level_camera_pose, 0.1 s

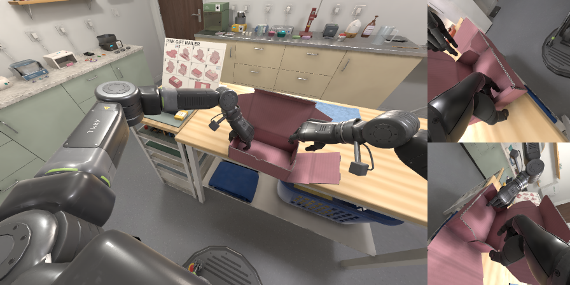R 294 400 348, 11 92 37, -86 -9 50, 24, tips 15 20 125, 15 74 125, 7 43 74, -10 41 66, -22 40 59. L 94 479 426, -9 97 22, -85 -19 49, 30, tips 15 -16 124, 15 -78 126, 6 -44 75, -10 -40 66, -22 -39 60. Base. Head 24 44. Camera 1354, -2 74 68, 100 3 0
R574600337511592537414491550024t500500500i500500500m500500500r500500500l500500500 L523620356491597522415481549030t500500500i500500500m500500500r500500500l500500500 B500500500 E500500

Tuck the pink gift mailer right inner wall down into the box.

R578591332507594534415487552031t500495500i500505500 L523622356489597522415479549036i500487500
